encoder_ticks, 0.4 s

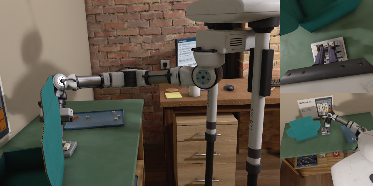R joints 49 83 -79 80 -81 79 -41, 860 -10 46, 14 42 -90, 94 -34 -1, 13. Torso joints 601. Base. Camera 832 965 475, -29 -92 -27, -95 31 -5
2604,2993,1145,2953,1122,2952,1586,13,601,0,0,2048

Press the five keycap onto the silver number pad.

2606,2994,1146,2956,1122,2952,1587,28,601,0,0,2048
